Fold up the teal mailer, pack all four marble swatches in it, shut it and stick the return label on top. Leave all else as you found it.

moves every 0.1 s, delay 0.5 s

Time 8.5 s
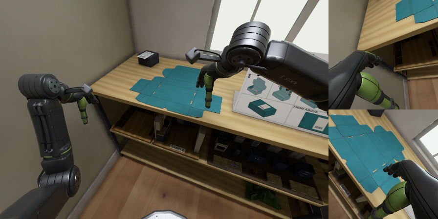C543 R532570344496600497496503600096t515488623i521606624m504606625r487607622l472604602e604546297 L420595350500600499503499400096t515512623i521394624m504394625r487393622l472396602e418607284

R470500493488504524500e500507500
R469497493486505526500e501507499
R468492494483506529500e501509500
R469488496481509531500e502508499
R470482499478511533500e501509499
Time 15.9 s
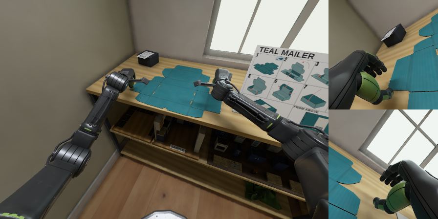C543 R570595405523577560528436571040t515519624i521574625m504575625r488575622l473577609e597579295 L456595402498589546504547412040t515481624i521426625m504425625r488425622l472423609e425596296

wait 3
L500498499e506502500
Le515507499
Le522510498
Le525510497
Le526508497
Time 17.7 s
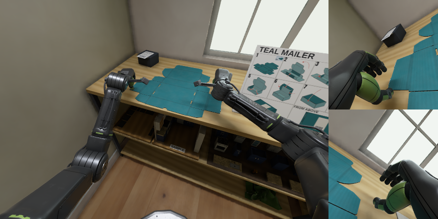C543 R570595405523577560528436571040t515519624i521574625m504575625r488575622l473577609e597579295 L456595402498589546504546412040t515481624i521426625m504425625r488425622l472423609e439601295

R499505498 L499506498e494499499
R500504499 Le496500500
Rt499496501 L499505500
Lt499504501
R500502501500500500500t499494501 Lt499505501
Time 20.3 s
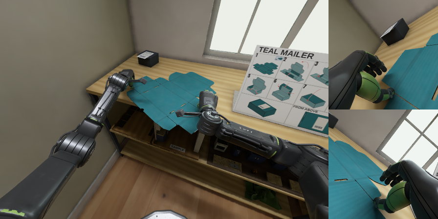C543 R541604368515579560519439577039t515520625i521574625m504575625r488575622l473577609e599588289 L451603418498588548505548412040t517481625i521426625m504425625r488425622l472423609e429588303

R458499476499497500500t500504500 L492502506501500500500
R461499479499496500500t499508500e466507508 L493502506
R466499483498496501500t499508500e470503507 L495503504t497502500
R472498486498497501500t499506500 L496501503501500501500
R487494489499498500500t500505500 L496496502
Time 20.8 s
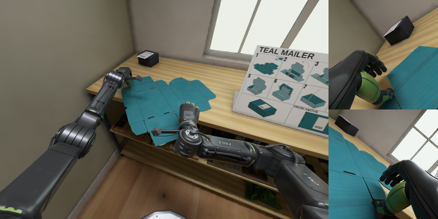C543 R515606349510581557513442580049t516510624i521574625m504575625r488575622l473577609e579598295 L446603425498587549504549413040t515481624i521426625m504425625r488425622l472423609e431581306

R503487491 L497488501t499503500
R513473495t500501500 L504475499t500501500
R516465498t500499500 L511467497t502498500
R511475499e505488508 L509476497
R504490499 L504491498
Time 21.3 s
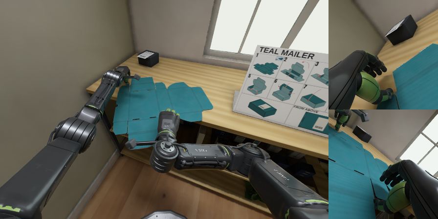C543 R498606340506583556509444582042t515517625i521574625m504575625r488575622l473577609e566600298 L443603428498586550504550414040t514481624i521426625m504425625r488425622l472423609e433578307

hold
hold
hold
L500498498
R500500498501497500500 L506499492500504500500
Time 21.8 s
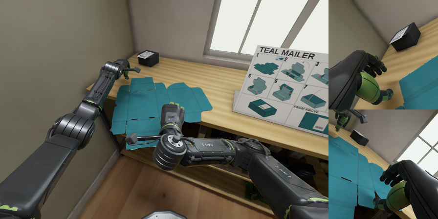C543 R502594338506583556508444583040t515520625i521574625m504575625r488575622l473577609e567596300 L445593428497586551504551414041t514482624i521426625m504425625r488425622l472423609e432575308

R500502497503492501500 L517502482500511500500
R500504497504489501500 L525504475500516500500
R500504496504488501500 L528503471500518500500
R500504496504488501500 L529503471500519500500
R501505496504487501500 L528504471499519500500
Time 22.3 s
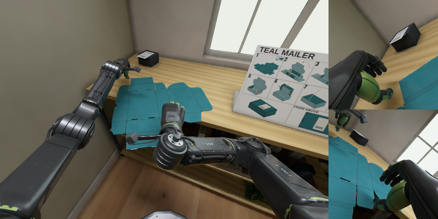C543 R502594338506583556508444582040t515519625i521574625m504575625r488575622l473577609e567596301 L446593427498586550503551414040t515481624i521426625m504425625r488425622l472423609e432575308

R501505496504487501500 L528503472499519500500
R500504496504488501500e527493490 L528503472500519500500
R500504496504488501500e526491490 L528504471500519499500
R500504496504488501500e526492489 L527504471499518499500
R500505496504488501500e525492488 L527504471499518500500
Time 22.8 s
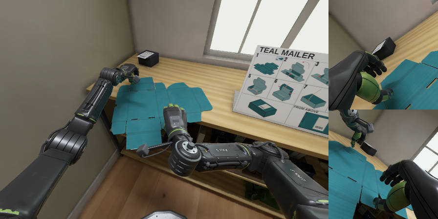C543 R501597336491579561490438578040t515519625i521574625m504575625r488575622l473577609e582596295 L461596412514586548475550417040t515481624i521426625m504425625r488425622l472423609e423588301

R500504496504488501500 L527503472500519500500
R500513497503490501500 L521505478500515500500
R500527501 L510509489
R498531511 L502511497
R495521524e494503503 L500511499
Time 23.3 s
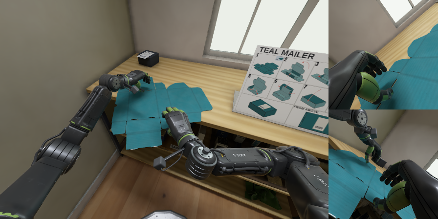C543 R500599335477574563476433570040t515519625i521574625m504575625r488575622l473577609e593593291 L475598398528587541451550429040t515481624i521426625m504425625r488425622l472423609e419591297

R495500526 L499509499
R498478516
R501466510
R502463513e501478515 L501504500t500504501
R502468521 Lt500505501
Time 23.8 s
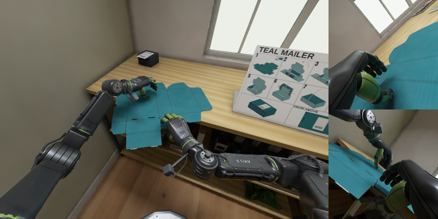C543 R499611340469572562469430565040t515519625i521574625m504575625r488575622l473577609e599594285 L482603391535587536440550438039t515480624i521426625m504425625r488425622l472423609e418594295

R501476529 Lt500506501
R499487534t499502499 Lt500507501
R499499536 Lt500508501
R500511534t499503499e493499506 Lt500509501
R500521529t499502500 Lt500510501
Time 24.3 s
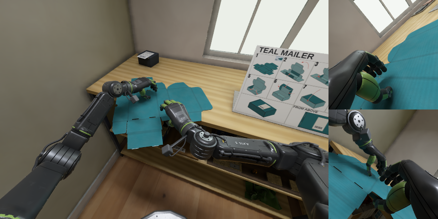C543 R499597350469572562469431565042t515518625i521574625m504575625r488575622l473577609e598585292 L482604391535587536440550438036t515477624i521426625m504425625r488425622l472423609e418595295

R500514519 Lt500511501
R499494505 Lt500512501
R497475500498499498500t499498500i500502500m500502500r500502500l500502500
R494467503492498494500t499497500 Lt501512501
R489471508487497492500 L495498491500500499500t501513501
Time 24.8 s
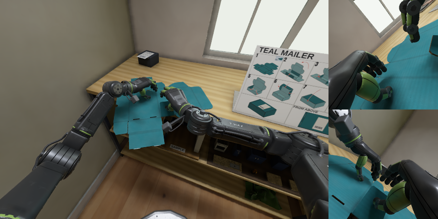C543 R499598368469572562469431565039t515520624i521574625m504575625r488575622l473577609e594583296 L482603391535587536440550438036t515477624i521426625m504425625r488425622l472423609e418595295

R484484512485497491500t500498500 L488488478501501498500t501513501
R478498515485497491500e474464522 L480485465502501498500t501511501
R474509517485497492500e465474521 L475489455502501498500t500499500
R473515518485497492500 L473496449502501498500t499493500e459511461
R472518519485497492500 L473498448502501498500t499491499
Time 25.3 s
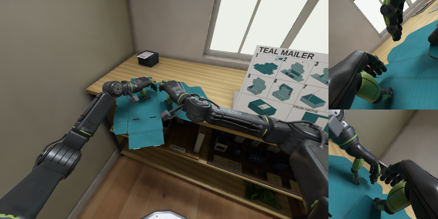C543 R497589371473580553463440571043t514518624i521576625m504576625r488577622l473578609e592571303 L482603390535586536440551438040t515481624i521426625m504425625r488425622l472423609e417595294

R473517519485497492500 L474499448502501498500
R473518519485497491500 L474499448501501498500
R476517518487497492500 L476499452501501498500t500499500
R479514515489498494500 L479499458501501498500
R483513514490499495500 L482499463501501498500
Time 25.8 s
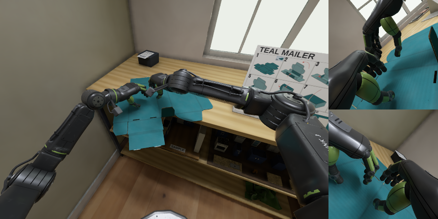C543 R486593379484594530452466581044t514517624i521576625m504577625r488577622l473579609e578559311 L471599370538584539441555441044t515485625i521426625m504425625r488425622l472423609e402600281

R488513510493499496500 L481499462502501498500
R496513504 L478500455
R502512500 L482511460503501497500
R504511500 L490531477507501493500e507513456
R503512500 L495535492507500493500
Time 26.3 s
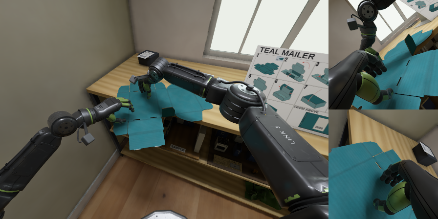C543 R473602388496600504445495583044t514517624i521576625m504577625r488577622l473579609e550555316 L458599345542581541442559443040t515481624i521426625m504425625r488425622l472423609e384599257

Rt500499501 L498520499504499496500
hold
hold
Rt500498501
hold
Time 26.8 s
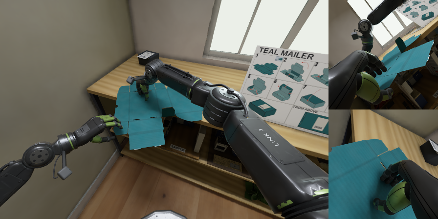C543 R471607391499600500444499583043t515518623i521576625m504577625r488577622l473579609e538558316 L449608329550573547448569450040t515481624i521426625m504425625r488425622l472423609e378597230

hold
L502500502
Rt500497501
L501500502
hold
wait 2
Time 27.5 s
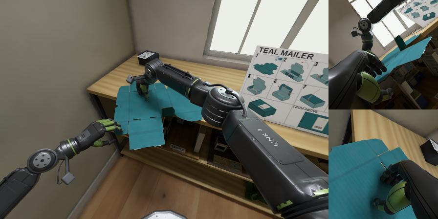C543 R471607391499600499444500583043t515518624i521576625m504577625r488577622l473579609e537557316 L449610329550572548448570450040t515481624i521426625m504425625r488425622l472423609e380599228

Rt501497501 Le509510499
Rt501496502 Le519522497
Le525527496
Le528527498
Le531526500
Le533526502
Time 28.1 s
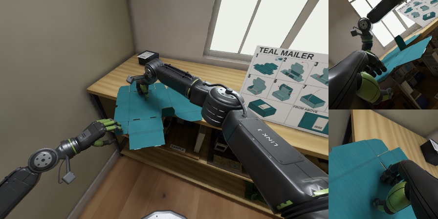C543 R471607391499600499444500583043t515518624i521576625m504577625r488577622l473579609e537557316 L449610330550572548448570450040t515481624i521426625m504425625r488425622l472423609e380599229

Rt501495500 Le534524504
Le535522506
Le526514505
hold
hold
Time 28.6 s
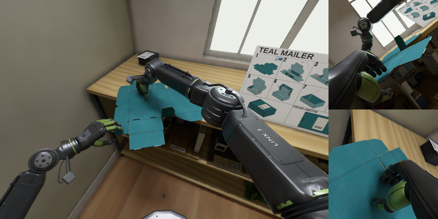C543 R471607391499600499444500583043t515518625i521576625m504577625r488577622l473579609e537557316 L449610330550572548448570450040t515481624i521426625m504425625r488425622l472423609e397616227

Rt500495500 L512501511
L521500520
Rt501494500 L517487517
L507473509
L501467507e493495524
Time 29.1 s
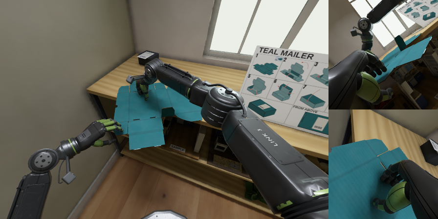C543 R471607391499600499444500583043t515518625i521576625m504577625r488577622l473579609e537557316 L449610330550572548448570450040t515481624i521426625m504425625r488425622l472423609e407622229

L499469511e494494528
Rt500500501i500499500 L498473518e494492531
Rt501506500i500496500m500498500 L497478524t500499500
Rt501508500 L496486529500500500500
Ri500497500 L495495532t500498500
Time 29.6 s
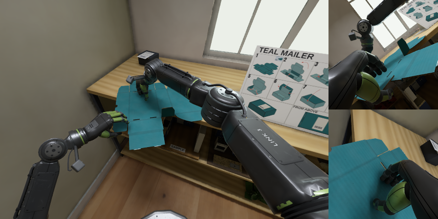C543 R471607391499600500444500583044t515517624i521576625m504576625r488577622l473579609e537557315 L455601337550572548448570450041t515482624i521426625m504425625r488425622l472423609e407622240

Rt500505500 L495505532
Rt500503500i500501500 L495514529t499497500
Rt500502500i500502500m500501500 L496522524
Rt500501500 L497524518
R502512501i500502500 L499510510
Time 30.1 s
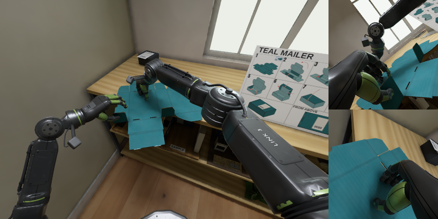C543 R471607391499600499444500583039t515519624i521572625m504575625r488577622l473579609e537557316 L453592350550572548448569450041t516482625i521426625m504425625r488425622l472423609e405617257

Rt500500501 L497494504t499494500i500506500m500506500r500506500l500506500
L479490503501499499500t499489500i500512500m500512500r500512500l500512500
L460495506503498497500i500512500m500512500r500512500l500511500
Ri500501500 L452505511504498496500t501492498i500505499m500502499r500506500l500506500
Rt500498500m500501500 L456516515504498496500t502480493i500510497m500504498r500503500l500502500
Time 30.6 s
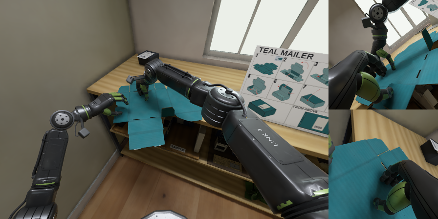C543 R471607390499600499444500583041t515519624i521574625m504575625r488577622l473579609e537557316 L451600361550572548448570450037t515478624i521426625m504425625r488425622l472423609e408617262

Ri500501500 L471531515504498496500t503474489i499513495m500507497l500501500
L487544512504497496500t499506502i500499501m500503501
Rt501499501 L498551508504497497500t499511504i500496501m500497501
Rm500501501 L504549507504498497500t499514505i500496502m500497502
Ri500501501m500501501 L514535508i500498501
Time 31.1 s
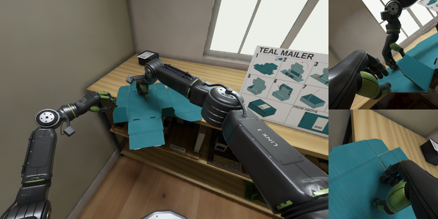C543 R471607391499600499444500583042t515518624i521575625m504576625r488577622l473579609e537557316 L432601365553566553453575453009t516462622i521439624m504436624r488437622l472435609e404614263

Rt500499502 L522515510
L519487508
L513467505
Rt500498501 L510460503499499501500
L514463503498500502500
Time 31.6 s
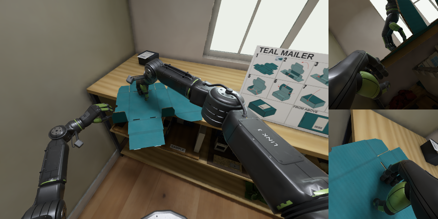C543 R471607391499600499444500583043t515518624i521576625m504576625r488577622l473579609e537557316 L430623370555559559460581456012t515466624i521439625m504438625r488438622l472436609e413619263

Ri500500499 L518465503498500502500i501496501
Rt501498500 L521469503498500502500
L526474504498500502500i501495501
L525481503498500502500t500506500i501489500m500495500r500495500l500495500
L503497499t500517500i501473500m500483500r500487500l500487501
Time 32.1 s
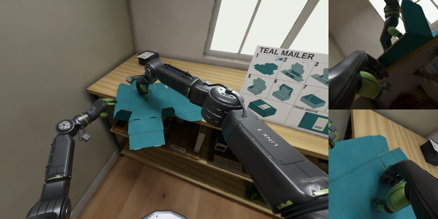C543 R471607391499600499444500583044t514518625i521576626m504576626r488577622l473579609e537557315 L438613373554560559460580455012t515467624i521442625m504438625r488438622l472436609e415619265

L479514495t500528500i501461499m500477500r500473500l500476500
L478525496t500532500i500455497m500473501r500474501l500474497
R503511500 L491525499i499463494m500480500
R503500500 L500516500i499474493m500486499r500487499l500489496
R506489499501499500500t501495500i500503500m500503499r500503500l500503500 Li501482493
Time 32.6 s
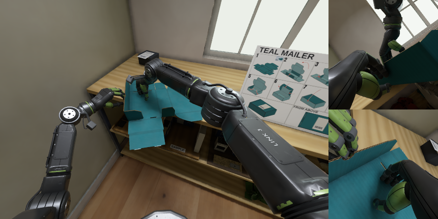C543 R471607391499600499444500583044t515517624i521576625m504576625r488577622l473579609e537557315 L446602374552564556457577452025t515474625i521435624m504432625r488433622l472430610e413616269

R519488494501495500500t502494500 Li501490497l500496498
R535492488501491500500t500497500m500503500e551499504 L501497498500500501500i501499500
R544497485501488501500t499500500 L501498497i500512506
R545499485501488501500t499502500 L501499498i500518507
R544500485500488500500 Li500516506
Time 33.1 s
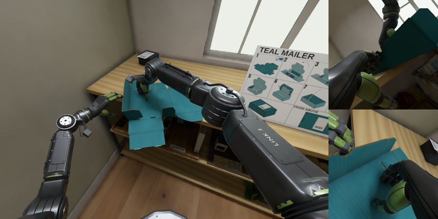C543 R471606390500600499444501583045t515517625i521576625m504576625r488577622l473579609e537557315 L440611373552564556457577452096t515506625i520387620m504402625r487403622l472403606e413617265

R543500485499488500500m500499500
R543500486499488500500 Li500505501
R541501487500488500500 Li500501500
R526505491e520504493
R509509496500498500500e506501498
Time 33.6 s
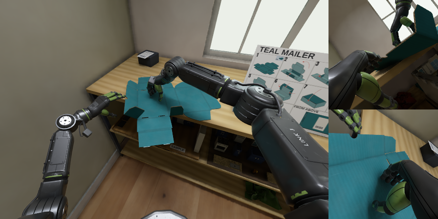C543 R490604384499600501430499571051t515514625i521579625m504580625r488580622l473581609e561557316 L440611373551565556457576452093t515506625i521394623m504400625r487400622l472402606e413617265

R500512499e499503500
R500511500e498506500
R501512499
hold
Rt500502500
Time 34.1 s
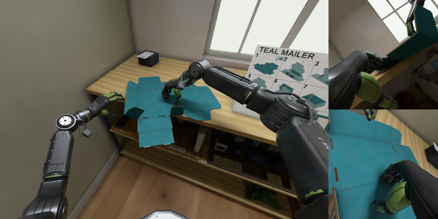C543 R507606378499600500418499558050t515514625i521579625m504579625r488580622l473581609e580561311 L440611373551565556456576452090t515506625i521401625m504400625r487400622l472402606e412618265

hold
Rt500503500
hold
hold
L500499499
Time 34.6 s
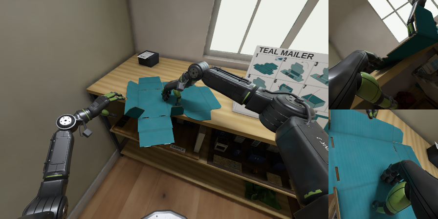C543 R507607379500600500418500558051t515513624i521579625m504579625r488580622l473581609e579561312 L440611373551565556456576452090t515506625i521401625m504400625r487400622l472402606e413617266

Rt500504500
Rt500504501 L500499500
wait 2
R501499499t500504500 L496502500t500496500i500505500m500505500r500505500l500502501
R503488499t500505500 L491505499
R512487501t501503500 L488505498t500496500l500502501
R523493500501502501500t500499500 L488504497t500498500i500502500r500501500
R529499500t500497500 L489505497t500492501i500505501m500503500
